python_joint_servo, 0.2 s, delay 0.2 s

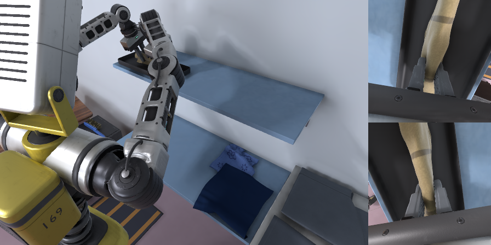R joints 112 -11 -95 32 -83 86 -34, 605 44 477, 36 3 -93, 91 -23 34, 17. L joints 107 22 -85 49 95 -88 -76, 636 166 478, 31 -17 -93, -91 22 -35, 16. Torso joints 482. Base. Camera -149 -441 873, 69 36 -63, 45 -89 -3
right.servo_j([1.950, -0.194, -1.665, 0.562, -1.457, 1.506, -0.591])
right.gripper.move(0.017)
left.servo_j([1.863, 0.378, -1.483, 0.848, 1.650, -1.530, -1.331])
left.gripper.move(0.016)
torso.move(0.482)
base.move(0.000, 0.000, 0.000)

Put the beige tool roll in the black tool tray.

right.servo_j([1.923, -0.223, -1.667, 0.486, -1.454, 1.504, -0.637])
right.gripper.move(0.015)
left.servo_j([1.845, 0.344, -1.485, 0.783, 1.646, -1.531, -1.363])
left.gripper.move(0.014)
